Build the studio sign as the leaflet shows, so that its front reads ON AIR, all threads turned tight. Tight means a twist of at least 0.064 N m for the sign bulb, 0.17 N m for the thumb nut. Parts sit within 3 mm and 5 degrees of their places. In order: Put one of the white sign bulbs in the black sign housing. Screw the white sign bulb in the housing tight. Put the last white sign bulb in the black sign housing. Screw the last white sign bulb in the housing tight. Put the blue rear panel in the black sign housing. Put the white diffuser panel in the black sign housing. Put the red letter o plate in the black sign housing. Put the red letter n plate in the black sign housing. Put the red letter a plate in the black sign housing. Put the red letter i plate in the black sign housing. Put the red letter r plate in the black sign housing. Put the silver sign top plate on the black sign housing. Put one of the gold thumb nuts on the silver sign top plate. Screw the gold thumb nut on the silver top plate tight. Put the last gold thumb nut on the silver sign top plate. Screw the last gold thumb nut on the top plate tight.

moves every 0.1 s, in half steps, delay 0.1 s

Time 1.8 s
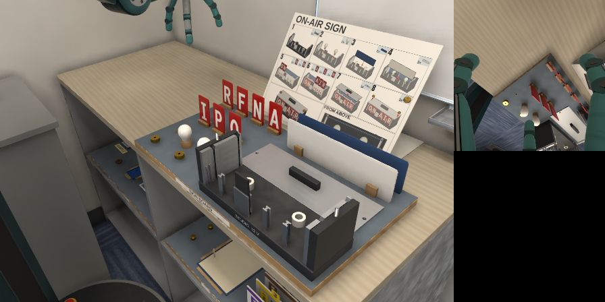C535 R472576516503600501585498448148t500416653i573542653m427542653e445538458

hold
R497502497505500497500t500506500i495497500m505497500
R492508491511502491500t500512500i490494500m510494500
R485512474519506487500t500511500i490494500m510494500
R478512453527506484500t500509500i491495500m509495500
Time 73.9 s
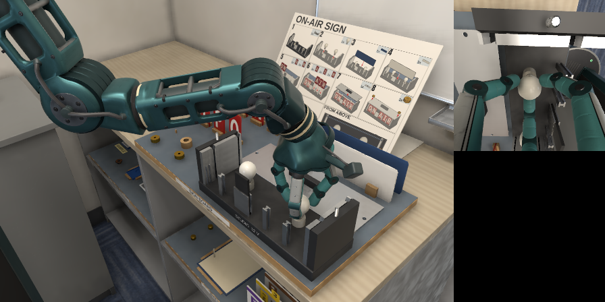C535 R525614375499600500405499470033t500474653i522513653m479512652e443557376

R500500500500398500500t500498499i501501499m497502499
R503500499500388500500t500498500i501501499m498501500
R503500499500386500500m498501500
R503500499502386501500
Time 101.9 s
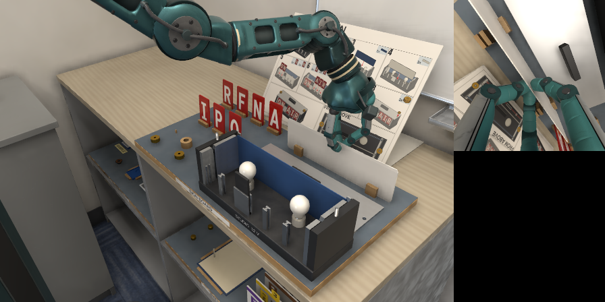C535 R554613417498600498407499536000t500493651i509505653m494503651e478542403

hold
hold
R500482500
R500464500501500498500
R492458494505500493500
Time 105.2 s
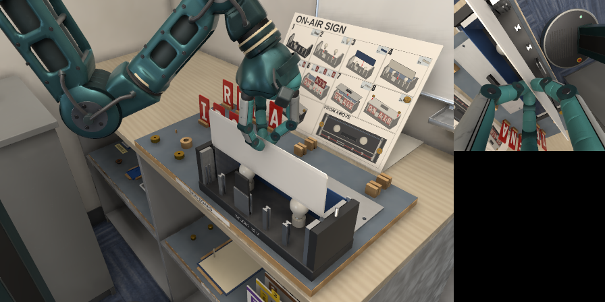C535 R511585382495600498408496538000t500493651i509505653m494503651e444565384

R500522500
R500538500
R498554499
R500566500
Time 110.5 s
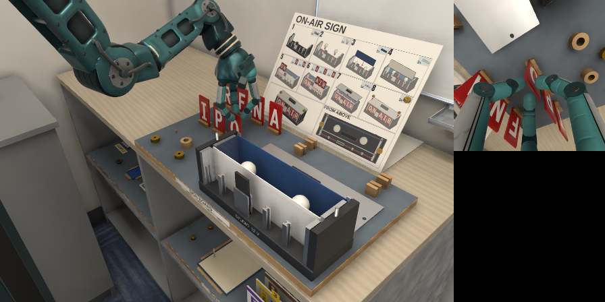C535 R500611455500600500407500536016t500485652i515508652m485508652e443560410

Rt500505500i496498500m504498500
Rt500505500i496498500m504498500
Rt500505500i496498500m504498500
Rt500501500i501500500m504498500
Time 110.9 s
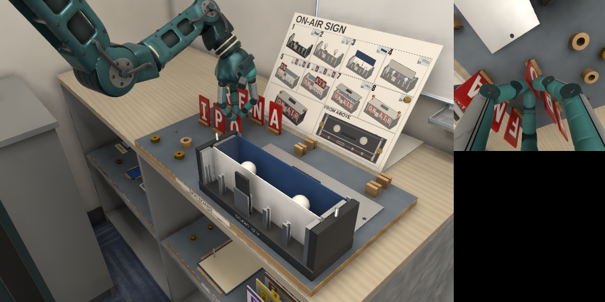C535 R500611455500600500407500536007t500491653i512507653m490506653e442560410

Rt500499500m504497500
Rt500499499i500500499m505497499
Rm505497500
Rt500509496i489494495m509495494
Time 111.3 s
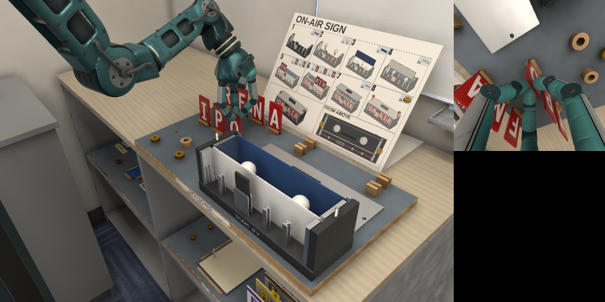C535 R500611455500600500407500536005t500490652i513507653m493504653e442560410

Rt500517491i480488487m518490486
Rt500522487i473484481m524486479
hold
hold
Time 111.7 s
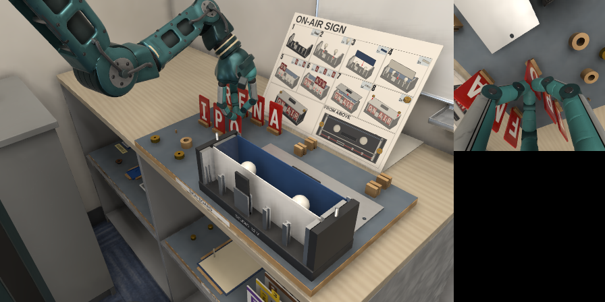C535 R500612454500600500407500536000t500494651i510506652m495503651e442560410

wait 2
R499480497503500499500
R496456494504500495500
R491436481506500492500
R484426462509500489500
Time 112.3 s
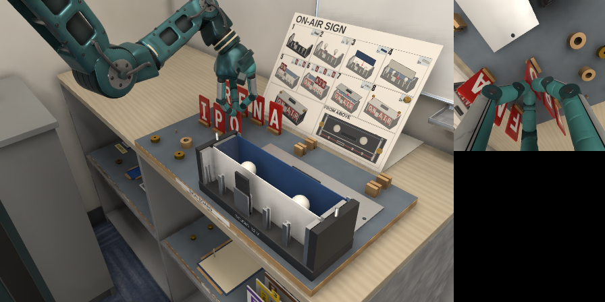C535 R500605454502600502407502536000t500494651i510506652m495503651e441561408

R477422442510500487500
R476426426510500487500
R478434416
R479442412
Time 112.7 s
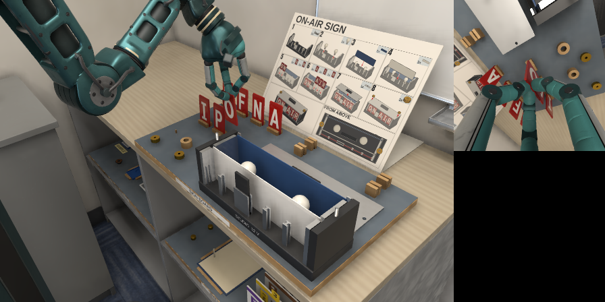C535 R495589441512599510407508536000t500494651i510506652m495503651e434566397

R481452409
R481462404
R481472400497500503500
R481484398496502505500
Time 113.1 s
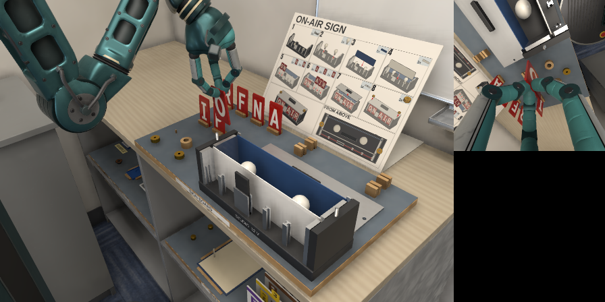C535 R491580423512599510407507536000t500494651i510506652m495503651e430567391

R485508404494502508500
R490532417491500511500
R499548452491500511500
R506554487492500509500
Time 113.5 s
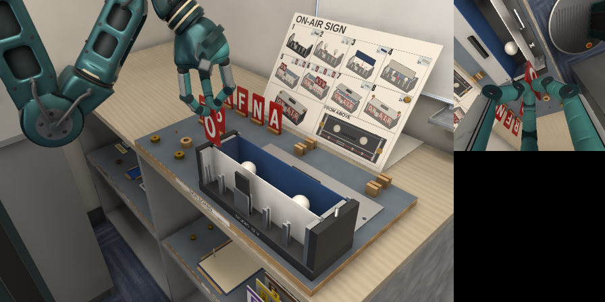C535 R487582401505600505407503537000t500494651i510506652m495503651e423568383

R505550502492500508500
R505540504495500507500
R503522503
hold
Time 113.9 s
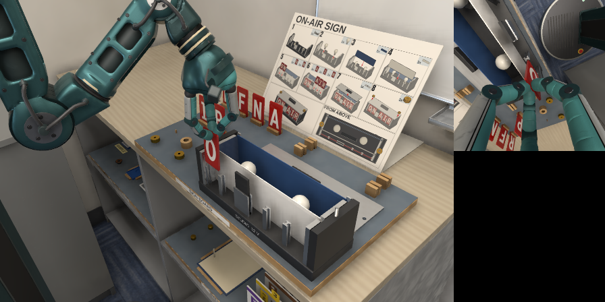C535 R488591401499600501407499536000t500494651i510506652m495503651e421568382

R500500500
hold
hold
R499500502499500497500
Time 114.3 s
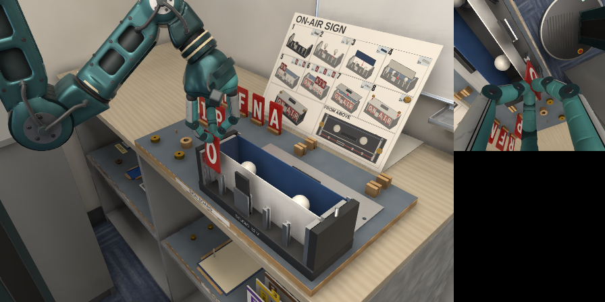C535 R488592401499600501407499537000t500494651i510506652m495503651e421568382

R497500501498500495500
R497502503501502494500
R497506503500502496500
R497510501
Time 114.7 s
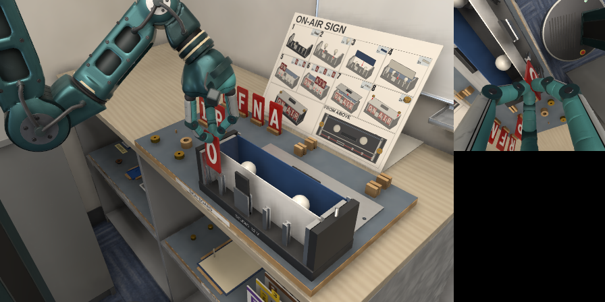C535 R488593402503600501407502537000t500494651i510506652m495503651e419568381

R500518500
R500534500
R500548500
R500548500
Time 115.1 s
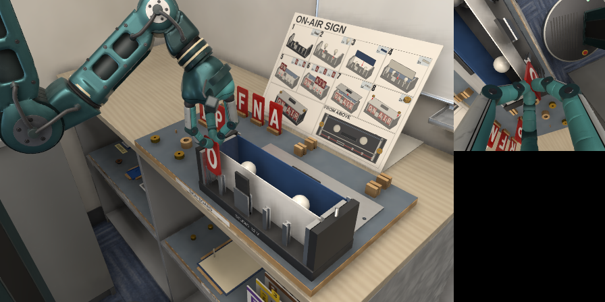C535 R488598402503600500407503537000t500494651i510506652m495503651e416568380

R500538500
R500520500
R500506500
hold
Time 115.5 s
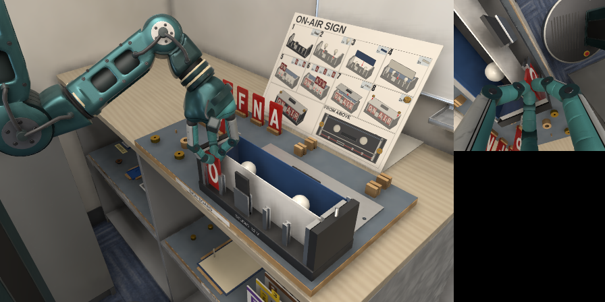C535 R488605402503600500407503537000t500494651i510506652m495503651e414568379

hold
Rt500519488i476486482m523487481
Rt500513492i481489487m517490487
Rt500501498i493496496m504498496
Rt500493501i501501501m494503501
Rt500493501i502501501m493504501
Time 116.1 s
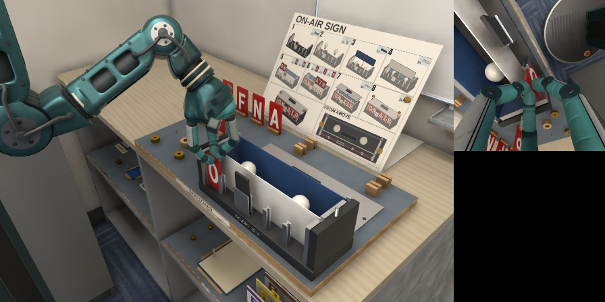C535 R488605402503600500407503537003t500491651i511506652m493504651e414568379

Rt500494502i502501501m493504502
R500498500m493504502
R501488503t500499500m493504502
R501480503
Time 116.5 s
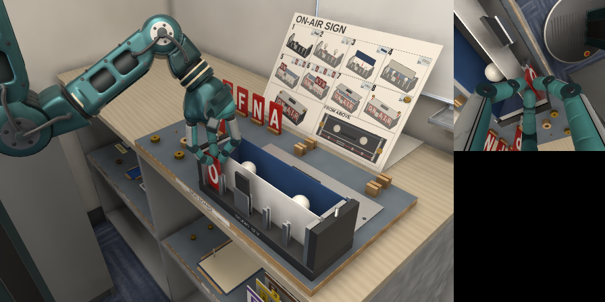C535 R488604402503600500407503538013t500485653i513507653m487507652e415568379

R502486501
hold
Rm502499500
Rm503498499
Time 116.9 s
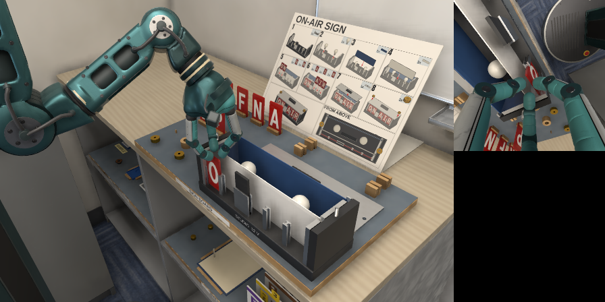C535 R488602402503600500407503537015t500486652i513507653m485509653e415568379

R499496502501500498500t500497500i503502499m500500499
R501482507502500495500t500491500i507504499m494503499
R505468518505500489500t500490500i508505500m492505500
R512464542509500480500
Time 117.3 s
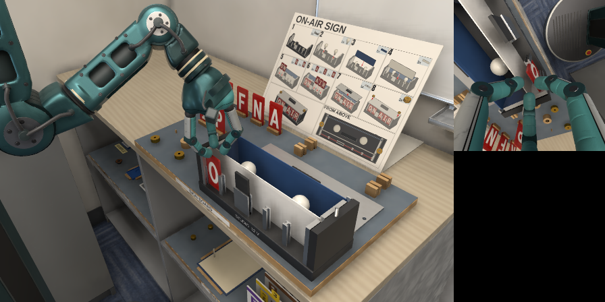C535 R489599404507600502408506538026t500478652i518510652m482510652e415568379

R519468565514500473500
R526476581519498471500
R528484591521498472500
R530490596519498482500
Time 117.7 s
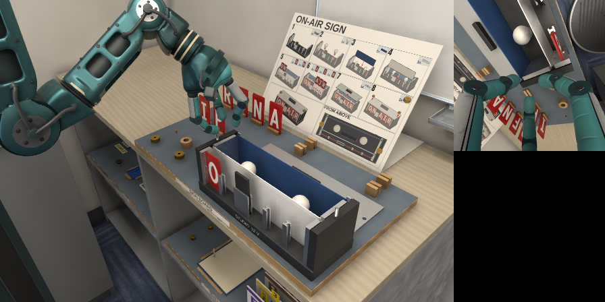C535 R494593420528595514410520539033t500475652i521512653m478512652e417568379

R535492600515498491500
R536494601511498496500
R536498601509498500500
R536504601508498501500
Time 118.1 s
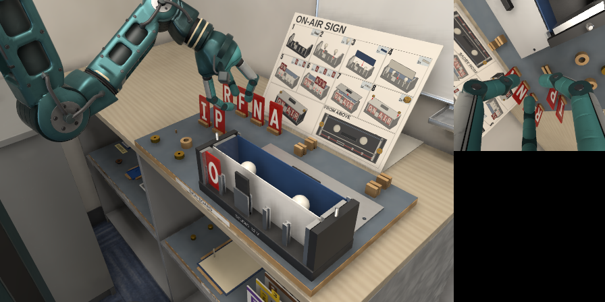C535 R502592443531592522410521539033t500475652i521512653m478512652e428567391

R535506600508498501500
R535510600500498509500
R536516597489498519500
R536520588481500524500
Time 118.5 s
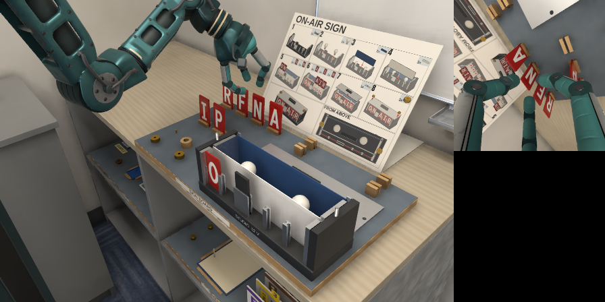C535 R510594464524595522409515538033t500475652i521512653m478512652e441561409

R530524576477500527500
R522530560478500525500
R516532544480500522500
R509530524484500517500
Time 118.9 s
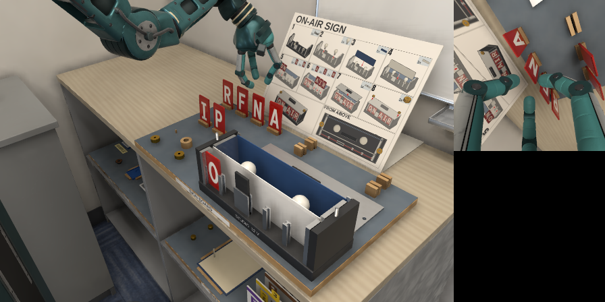C535 R515601478506600506407503537033t500475652i521512653m478512652e455545428

R504524511488500512500
R502516501493500506500
R500506500
hold
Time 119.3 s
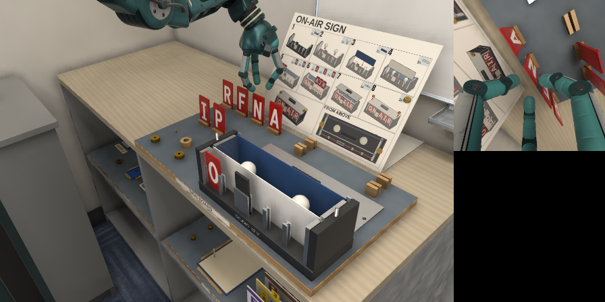C535 R516604479500600500407500537033t500475652i521512653m478512652e459538433

hold
hold
hold
R501518498499500502500t500505500i495497500m504498500
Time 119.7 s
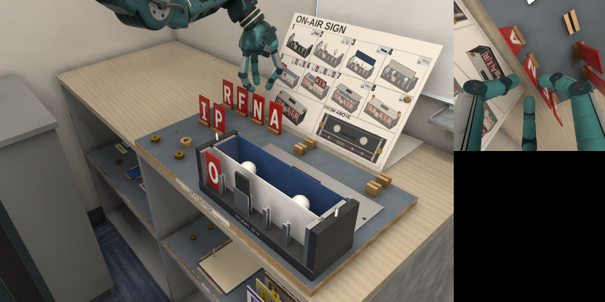C535 R515604479501600500407500537033t500475652i521512653m478512652e459539433

R503534499
R504536502t500505500m504498500
R502528501t500505500i495497500m504497500
R500516500t500505500i495497500m504497500
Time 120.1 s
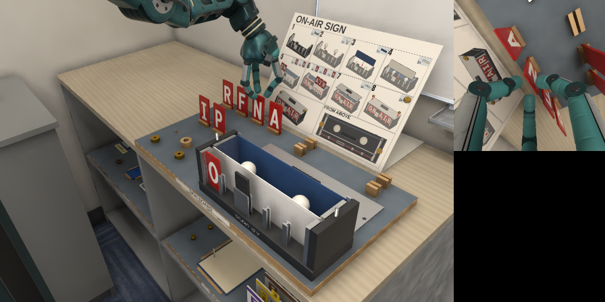C535 R516611479500600500407500537022t500481652i516509653m482510653e461536435

Rt500505500i495497500m504497500
Rt500505500i495497500m505497500
Rt500505500i495497500m505497500
Rt500505500i495497500m505497500
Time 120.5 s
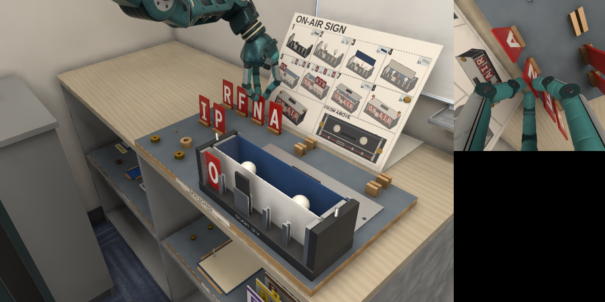C535 R516611479500600500407500537010t500487653i511506653m488507653e461535435

Rt500499500i499499499m505497500
Rt500499500m505497500
Rm506496499
Rt500505498i493496496m506496496
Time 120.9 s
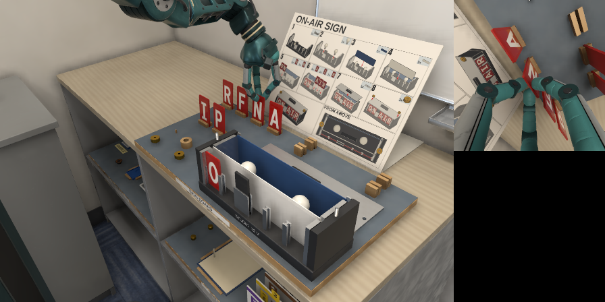C535 R516611479500600500407500537007t500487653i511507653m491505654e461535435

Rt500513494i482490490m515491489
Rt500519489i474485482m523487481
Rt500519489i472484479m525486480
Rt500517489i472484479
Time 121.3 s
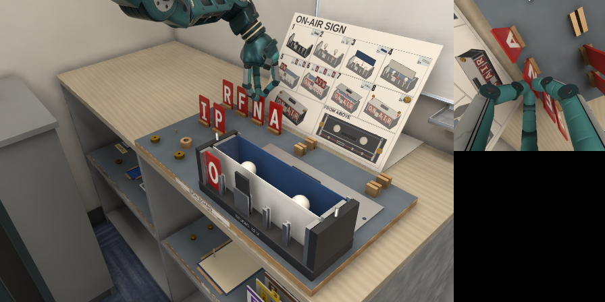C535 R516612479500600500407500537000t500493650i510506653m494503651e461535435

hold
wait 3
R502498501
hold
R502500501
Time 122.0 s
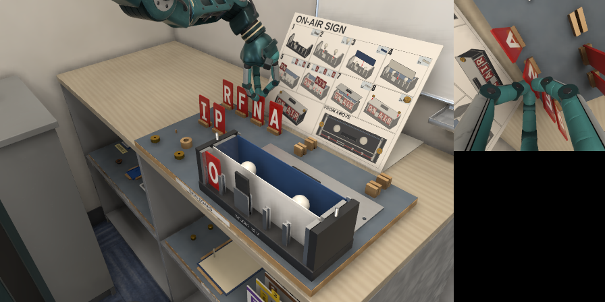C535 R516611479500600500407500537000t500493650i510506653m494503651e461535435

hold
hold
R498482499502500496500
R497466497505500493500
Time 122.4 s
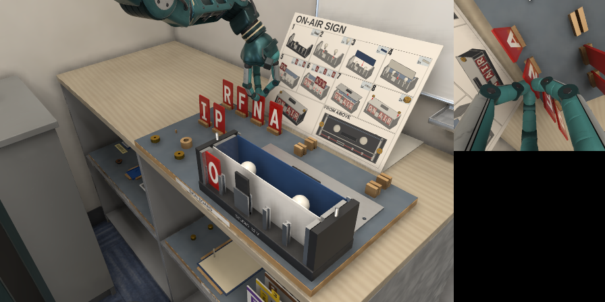C535 R516611479500600500407500537000t500493650i510506653m494503651e460537434

R491460485509500489500
R483460473510500487500
R479460464514500484500
R473460451517500481500
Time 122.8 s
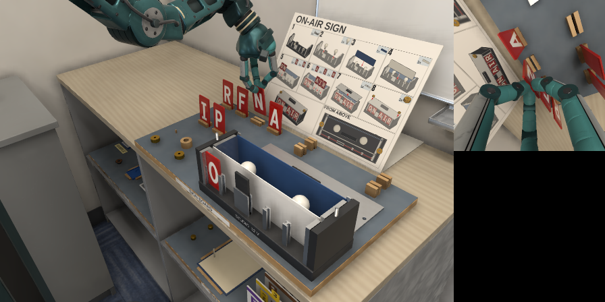C535 R514603476507600505407505537000t500493650i510506653m494503651e454547427

R469460436518500479500
R467462422517500477500
R465464410517500477500
R466466404514500482500
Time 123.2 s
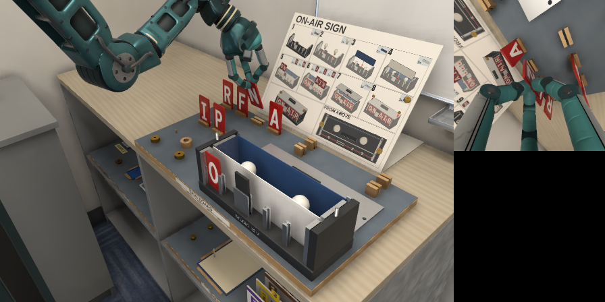C535 R508594464523596518409514538000t500493650i510506653m494503651e441561410

R471468402509500489500
R475470402
R477472403497500501500
R479476403496500505500
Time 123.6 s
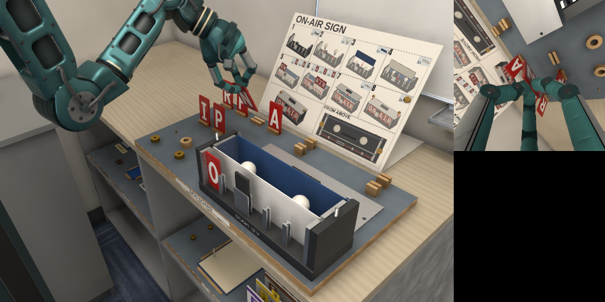C535 R501586440531592525410520539000t500493650i510506653m494503651e427568389

R478478401
R477482398497500503500
R477486398497500503500
R482490401492502509500
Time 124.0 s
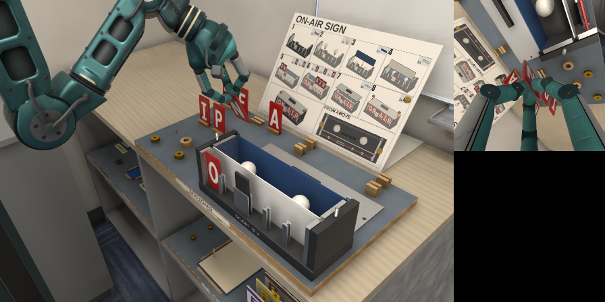C535 R496582419529593523409518538000t500493650i510506653m494503651e417568380

R489492401486502518500
R495500411481500524500
R501512422478500525500
R505528448481500524500
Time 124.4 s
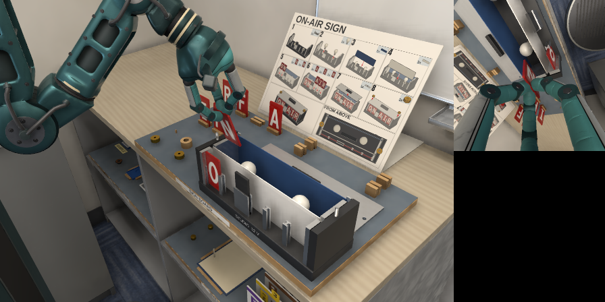C535 R493581398516598513408510537000t500493650i510506653m494503651e420568382

R508542477485500520500
R509544500486500516500
R509538508488500512500
R506526507
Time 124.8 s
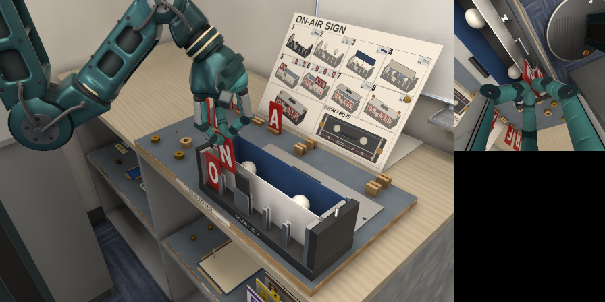C535 R494590393501600502407500537000t500493650i510506653m494503651e424568383

R504512502497500501500
hold
hold
hold
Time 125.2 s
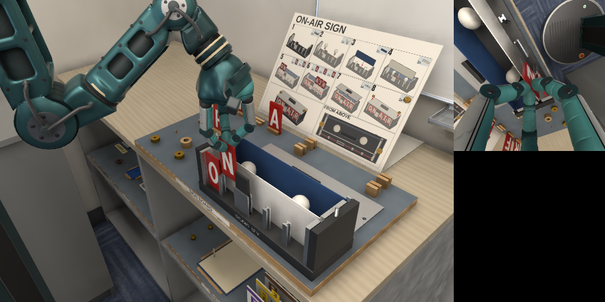C535 R495592393500600500407500537000t500493650i510506653m494503651e424568383

hold
R502500501499500502500
R502500501498502504500
R502502501496502505500
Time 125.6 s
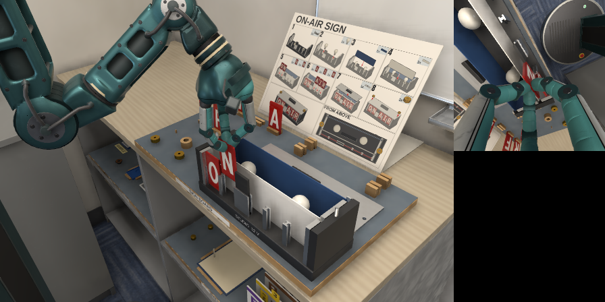C535 R495592393499600500407499537000t500493650i510506653m494503651e425568383

R501502498496502505500
R501504498497502503500
R500508500
R500514500
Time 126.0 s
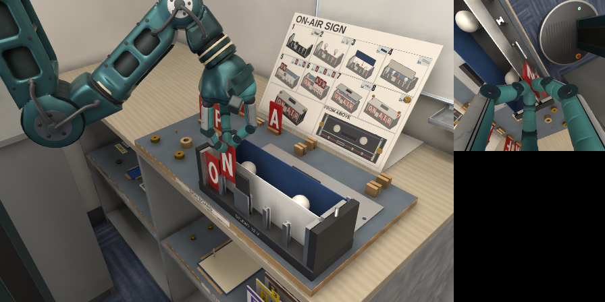C535 R495593393496600497408498538000t500493650i510506653m494503651e426568384

R500520500
R500534500
R500546500
R500544500
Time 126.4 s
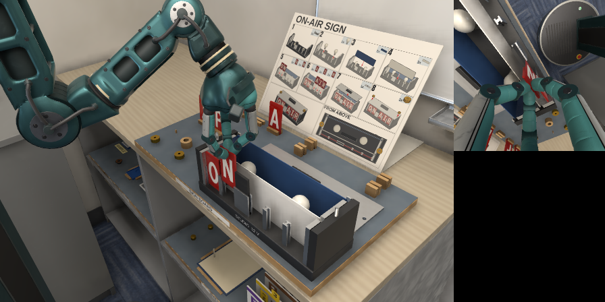C535 R495599393496600497408497538000t500493650i510506653m495503651e423568383

R500534500
R500520500
hold
hold
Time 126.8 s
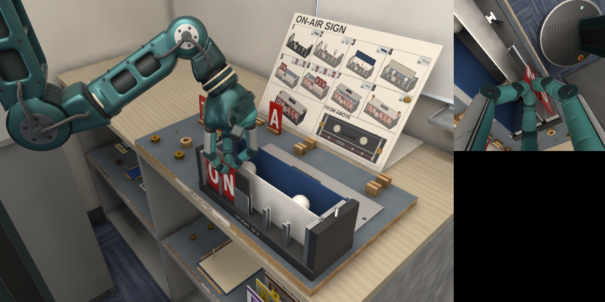C535 R495605393496600497408497538000t500493650i510506653m495503651e421568382

hold
Rt500514492i475485482m521488484
Rt500506496i485491490m510494492
Rt500496501i498499498m498501499
Rt500493502i502501500m493504501
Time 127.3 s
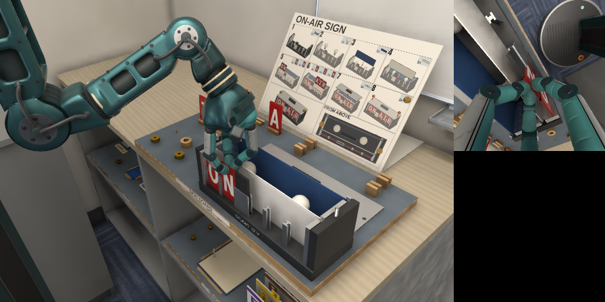C535 R495605393496600497408498538001t500493650i510506653m494503651e421568382

Rt500492503i502501500m492504502
Rt500493502m492505502
R501494503t500497501i501501499m492505503
R501484503m492505503
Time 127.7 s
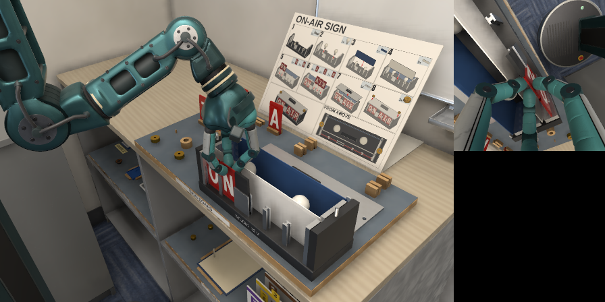C535 R495605393496600497408498538011t500485652i513507653m490506651e421568382

R503482503i500500499
Rt500501500i500500501
R502496501
hold
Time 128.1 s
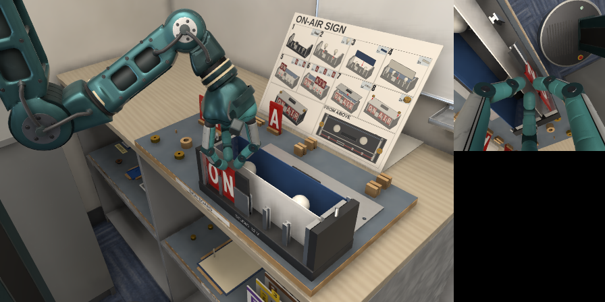C535 R495602393496600497408498538015t500485653i513508652m485509653e422568382

Ri499500500m499500501
Rm500500501
Rm501499501
R498502499m502499500
hold
Rm502499499
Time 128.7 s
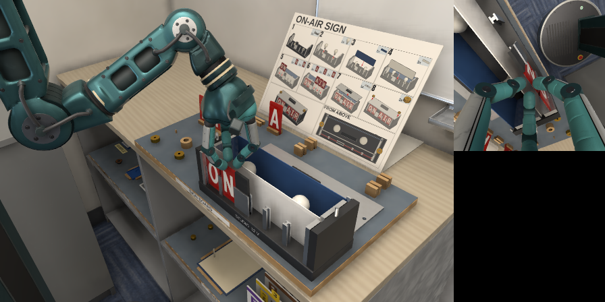C535 R495602393496600497408498538014t500485653i513507653m485508654e422568382

hold
hold
R502486505500500496500t500495500i504502500m496502500
R504472511502500490500t500490500i509505500m492505500
R508470526506500481500
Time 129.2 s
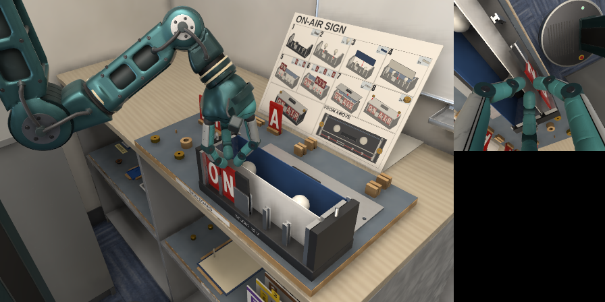C535 R496599394500600498408501538021t500481653i516509653m484509653e422568382

R513476541509500474500
R516482553512500468500
R520486559514500469500
R523490567515498470500
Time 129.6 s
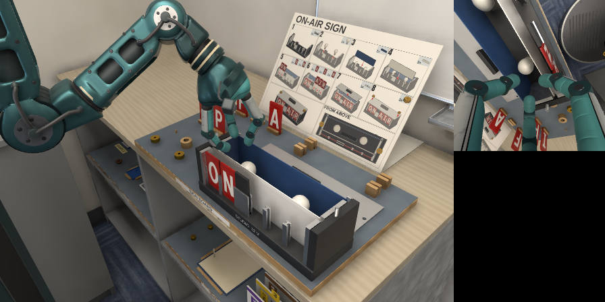C535 R500595405522597506410518539033t500475653i521512653m479512653e418568381

R527496573517498472500
R534498582514498482500
R539500589511498494500
R540502594509498500500
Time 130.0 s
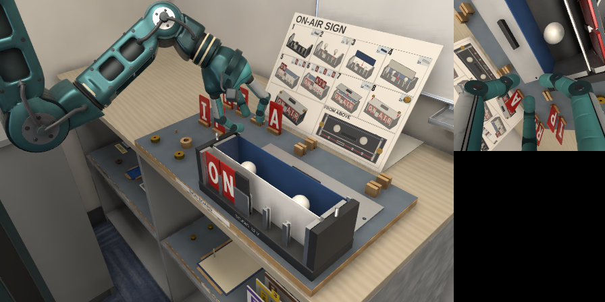C535 R507594423534593516412526540033t500475653i522512653m479512653e423568384

R540504594508496501500
R540506594509496500500
R539510591506498501500
R538512589497498512500
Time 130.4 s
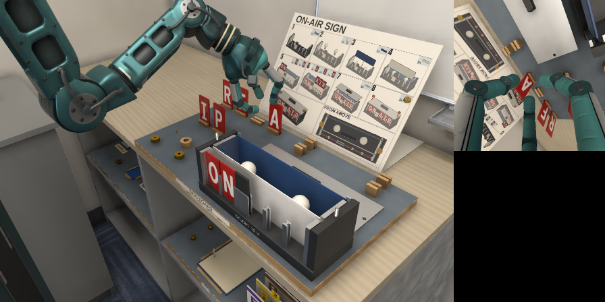C535 R515595441534592521411524540033t500475653i522512653m479512653e432567392

R537512584490498524500
R535514574483500530500
R532518566480500531500
R526520555482500527500
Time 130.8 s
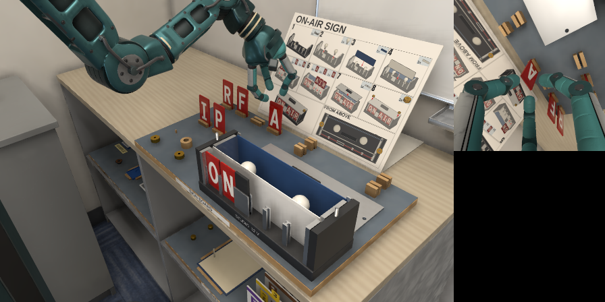C535 R523599460514598510408510537033t500475653i522512653m479512653e453555414

R517522540483500523500
R509522524488500519500
R506518511491500511500
R503512503
